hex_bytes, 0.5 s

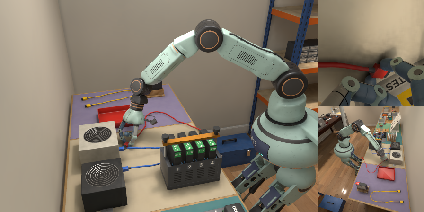R -147 746 999, -25 91 -33, -54 -42 -73, 29, tips 0 29 103, 21 12 147, -13 7 144. Base. Camera 757, -1 49 87, 100 2 0

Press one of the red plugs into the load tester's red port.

800800800800800800ECB80080080075479C7C381A8147E9800800800
